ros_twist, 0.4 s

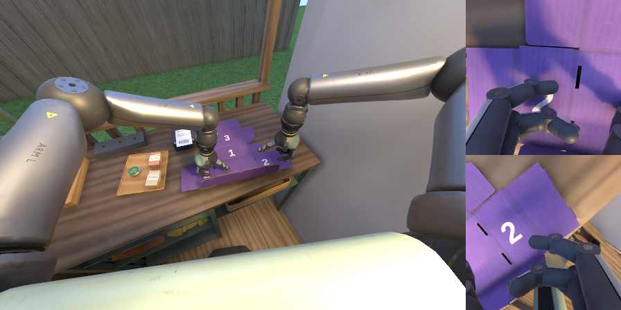R 510 -274 102, -1 -6 -100, -42 -91 6, 60, tips 0 -99 130, 23 -7 135, 0 -21 98, -23 -7 134. L 514 67 34, -1 14 -99, 9 -99 -14, 59, tips 0 98 131, 23 7 134, 0 22 97, -23 7 134. Base. Head -7 53. Camera 131 -9 655, 59 -8 -80, -12 -99 0

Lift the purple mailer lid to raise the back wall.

right_twist: {linear: {x: 0.079, y: -0.048, z: -0.052}, angular: {x: -0.14, y: 0.04, z: 0.65}}
right_gripper: {position: 0.060}
right_thumb: {thumb_x: 0.000, thumb_y: 0.000, thumb_z: 0.000}
right_index: {index_x: 0.000, index_y: 0.000, index_z: 0.000}
right_middle: {middle_x: 0.000, middle_y: 0.000, middle_z: 0.000}
right_ring: {ring_x: 0.000, ring_y: 0.000, ring_z: 0.000}
left_twist: {linear: {x: -0.027, y: 0.091, z: 0.011}, angular: {x: 0.05, y: 0.00, z: 0.05}}
left_gripper: {position: 0.059}
left_thumb: {thumb_x: 0.000, thumb_y: 0.004, thumb_z: -0.003}
left_index: {index_x: 0.000, index_y: 0.000, index_z: 0.000}
left_middle: {middle_x: 0.000, middle_y: 0.000, middle_z: 0.000}
left_ring: {ring_x: 0.000, ring_y: 0.000, ring_z: 0.000}
cmd_vel: {linear: {x: 0.000, y: 0.000}, angular: {z: 0.000}}
head: {pan: 0.00, tilt: 0.00}
